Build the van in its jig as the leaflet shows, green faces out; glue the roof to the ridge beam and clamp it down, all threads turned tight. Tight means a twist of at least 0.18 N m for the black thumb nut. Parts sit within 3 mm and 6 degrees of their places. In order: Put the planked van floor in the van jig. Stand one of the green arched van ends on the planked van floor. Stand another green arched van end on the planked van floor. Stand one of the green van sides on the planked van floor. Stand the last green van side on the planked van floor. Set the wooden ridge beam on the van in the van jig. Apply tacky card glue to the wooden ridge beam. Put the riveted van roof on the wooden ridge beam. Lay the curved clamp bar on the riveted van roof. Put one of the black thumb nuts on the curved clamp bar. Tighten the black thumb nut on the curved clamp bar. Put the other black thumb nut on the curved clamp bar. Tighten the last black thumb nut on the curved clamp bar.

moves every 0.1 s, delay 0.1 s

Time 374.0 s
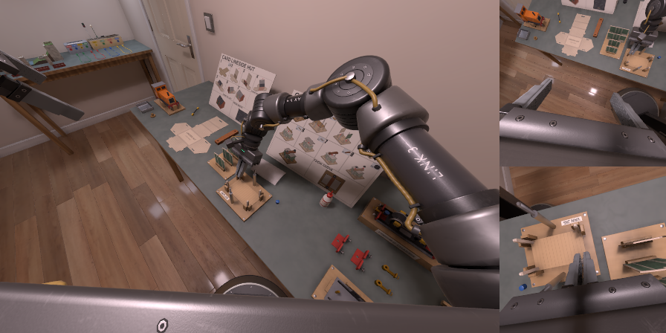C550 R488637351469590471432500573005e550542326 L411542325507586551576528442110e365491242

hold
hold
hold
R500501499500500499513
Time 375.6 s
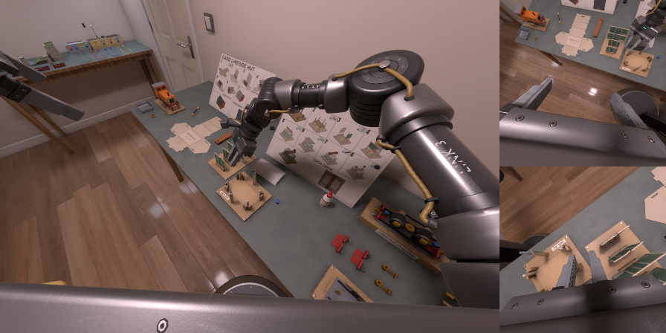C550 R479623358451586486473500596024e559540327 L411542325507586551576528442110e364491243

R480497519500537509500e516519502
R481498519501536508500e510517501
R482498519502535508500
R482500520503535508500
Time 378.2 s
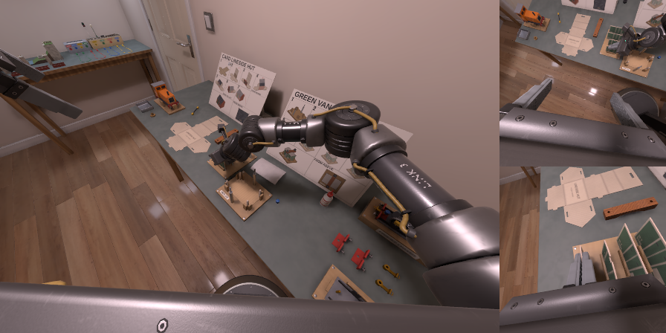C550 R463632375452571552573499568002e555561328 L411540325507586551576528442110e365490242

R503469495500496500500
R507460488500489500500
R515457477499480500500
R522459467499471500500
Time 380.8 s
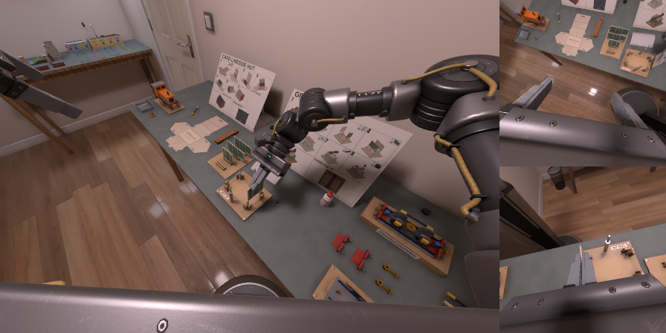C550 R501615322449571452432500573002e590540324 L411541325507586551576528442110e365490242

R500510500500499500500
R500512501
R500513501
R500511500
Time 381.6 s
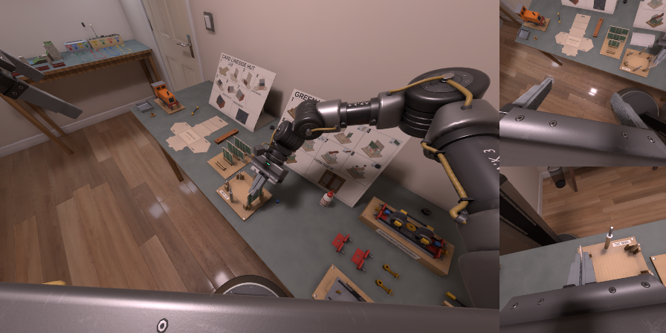C550 R500624322449571452431500572002e588545325 L411541325507586551576528442110e365490242

R500516500
R500515500
R500510500
hold
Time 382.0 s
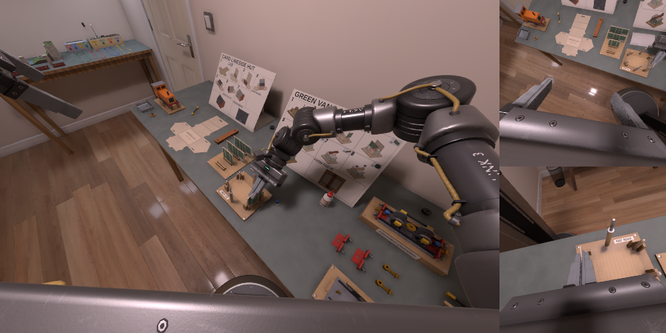C550 R500629322449571451431500572002e587549325 L411541325507586551576528442110e365490242

hold
R500501499500501499510
hold
hold
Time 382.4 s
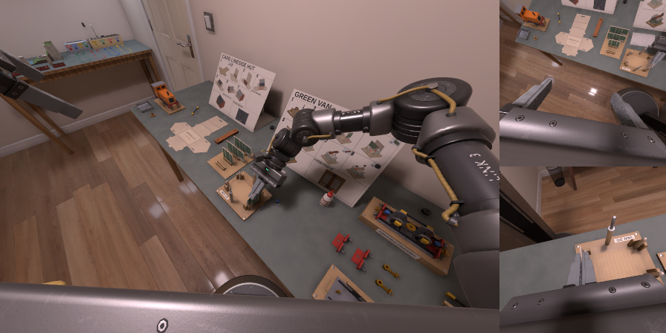C550 R500630322449571452431500573002e586550326 L411541325507586551576528442110e365490242

hold
R500499500
R501493500
R501486500
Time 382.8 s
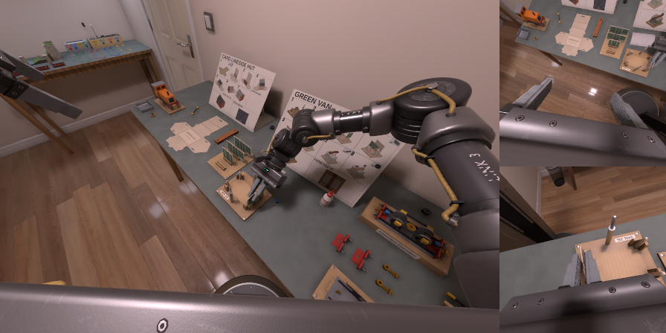C550 R500630322449571452432500573012e586550326 L411541325507586551576528442110e365490242

R500477500
R500469500
R500459500e506472495
R500454500e505467493
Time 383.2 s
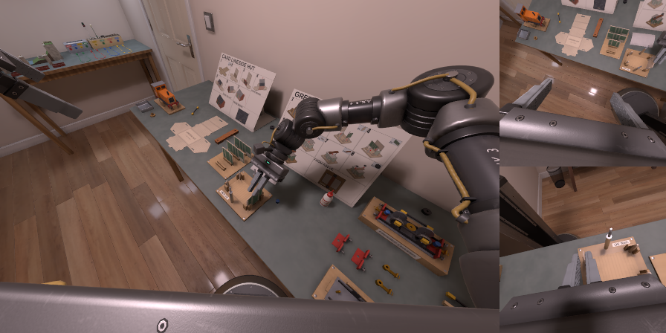C550 R501620322449571452432500573012e588544325 L411541325507586551576528442110e365490242

R500457500e505472493
R500467499
R500481500
hold
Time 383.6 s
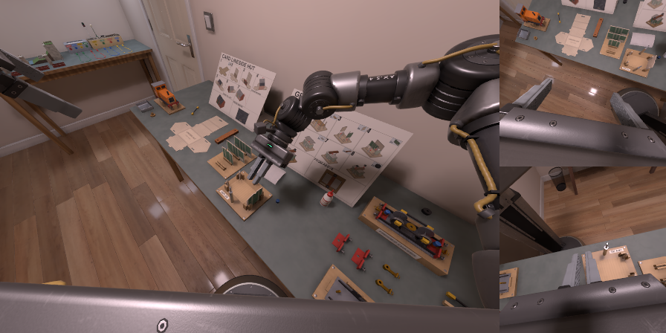C550 R500604322449572452432500573012e591533322 L411540325507586551576528442110e365490242

R500499500
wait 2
R500499500 L500499499
R500495500e500495500 L500495500e500495500
R500490500e500490500 L500490500e500489500
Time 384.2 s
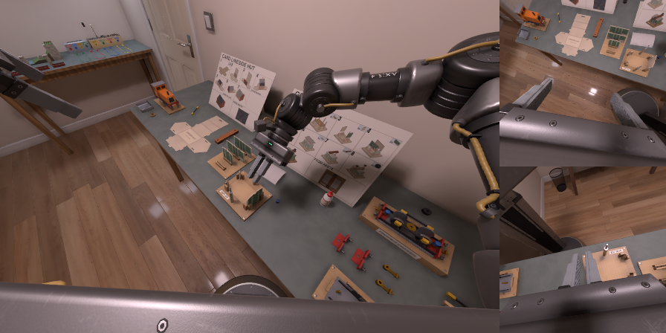C550 R500603322449571452432500573012e591532322 L411540325507586551576528442110e365490242

R500485500e500484500 L500484500e500483501
R500481500e500481500 L500480499e500480500
R500475500e500477500 L501476500e501477500
R500471499e501474499 L501472500e502475499
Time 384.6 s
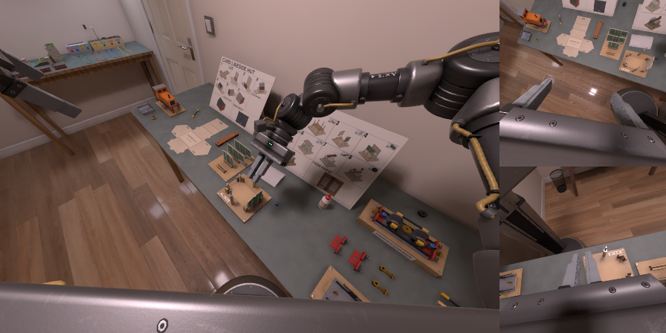C550 R500603322449571452432500573012e591532322 L411540325507586551576528442110e365490242

R500474500e500475499 L500474500e501476499
R500478500e500478500 L500477499e500478500
R500479500e500479500 L500479500e500479500
R500478500e500478500 L500478500e500478500
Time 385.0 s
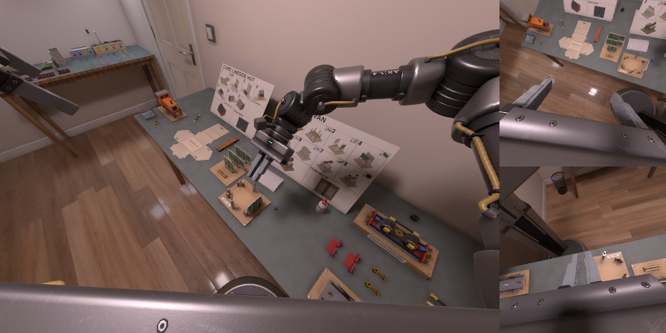C550 R500602322449571452432500573012e591531322 L411539325507586551576528442110e365489242

R501478500e500477500 L500477500e500477500
R501477500e500477500 L500477500e500477500
R500478499e500478500 L500478500e500478500
R500478500e500479500 L500478500e500479500
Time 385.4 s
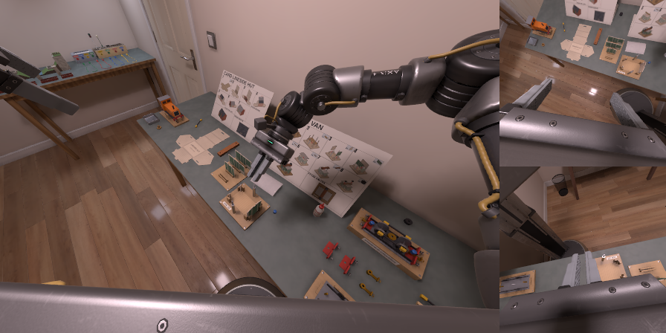C550 R501602322449571452432500573012e591531321 L411539325507586551576528442110e366489242

R500479500e500479500 L500479500e500479500
R500479500e500479500 L500479500e500479500
R500480500e500479500 L500480500e500479500
R500479500e500480500 L501479499e500479500
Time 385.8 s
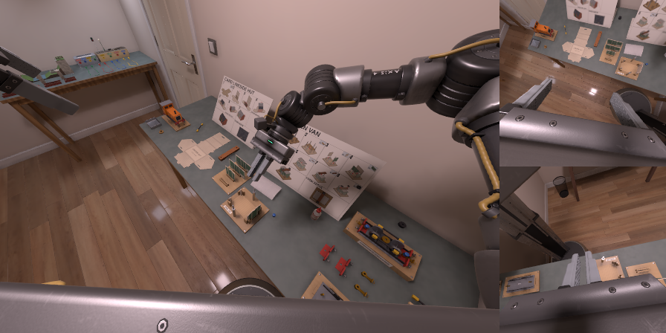C550 R501602322449571452432500573012e591531321 L411539325507586551576528442110e366489242

R500479500e500479500 L501479499e500479500
R500480500e500479500 L500479500e500479500
R500479500e500479500 L500479500e500479500
R500479500e500480500 L500480500e499479500
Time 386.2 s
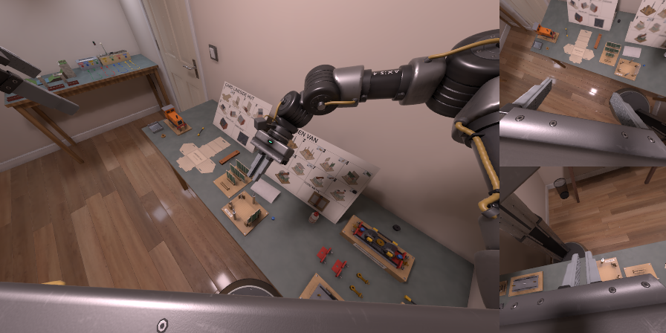C550 R500602322449571452432500573012e591531321 L411539325507586551576528442110e366489242

R500479499e500479500 L500479500e499479501
R500479499e500479500 L500479500e499479501
R500481500e499480501 L500481500e499479501
R500486500e499483501 L500486500e498482501
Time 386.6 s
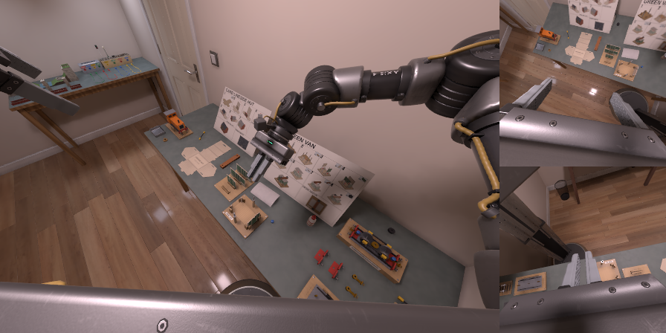C550 R500602322449571452432500573012e591530322 L411539325507586551576528442110e365488242

R501492500 L500492500e498489501
L500496500
R500499500
hold
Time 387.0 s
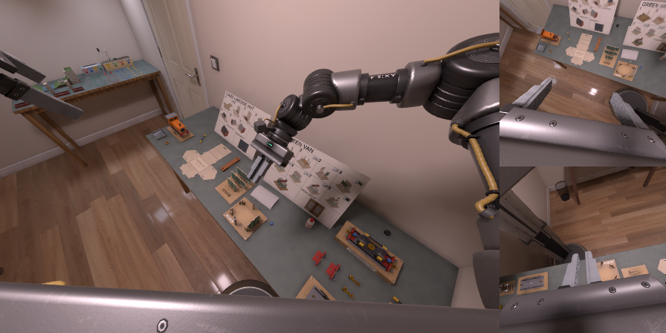C550 R501604322449571452431500573012e591532322 L411541325507586551576528442110e365490242

hold
hold
B500500503
B500500509
B500500518
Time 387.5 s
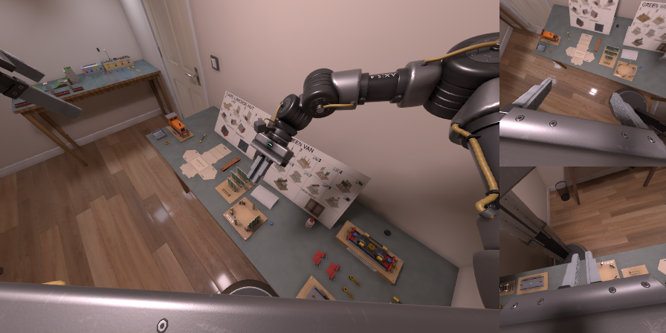C550 R500604322449571452432500573012e590532322 L411540325507586551576528442110e365490242

B500500526
R498499500500499500500 L498500499 B500500535
L498500498 B500500542
B500500549
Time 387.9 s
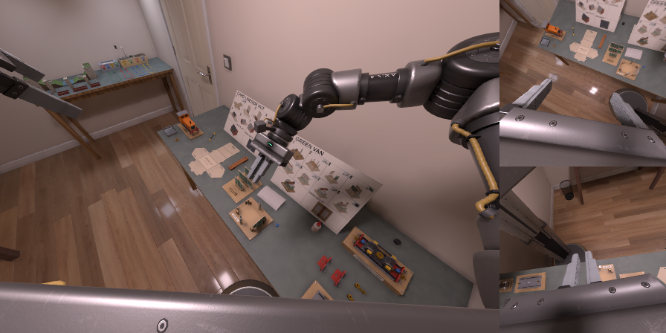C550 R500604322449571452431500573012e590532322 L411540325507586551576528442110e365490242

B500500555
B500500561
R500500499 L500500499 B500500567
L499500499 B500500571
